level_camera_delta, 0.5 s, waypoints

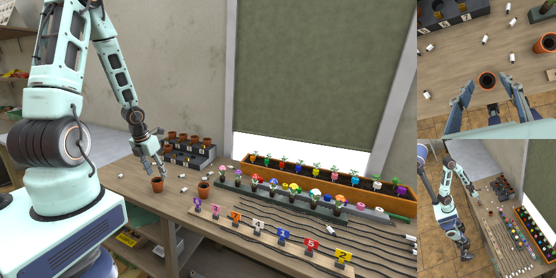R -226 423 737, 13 96 24, 87 0 -49, 71. Base. Camera 516, 0 35 94, 100 1 0

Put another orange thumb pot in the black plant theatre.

R499535501500500500500 B500500500
